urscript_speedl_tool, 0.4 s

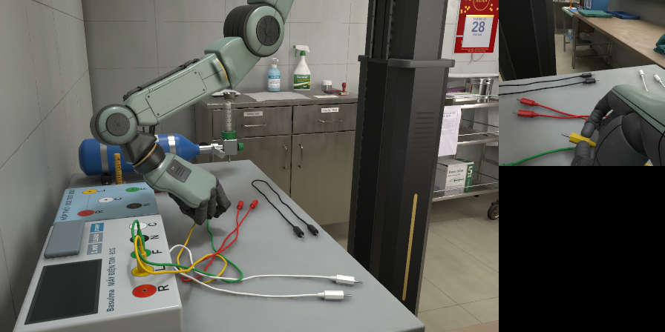R -98 356 839, 9 88 47, 94 9 -34, 0, tips 23 48 128, 24 73 129, 8 54 76, -14 51 68. Base. Camera 385, 0 29 96, 100 0 0

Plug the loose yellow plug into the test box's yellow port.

speedl(in_tool([0.030, -0.012, -0.057, 0.17, -0.13, 0.29]), a=5)
rq_move(255)
set_thumb([0.000, 0.004, -0.002])
set_index([0.001, -0.004, -0.002])
set_middle([0.000, 0.000, 0.000])
set_ring([0.000, 0.000, 0.000])
set_base([0.000, 0.000, 0.000])
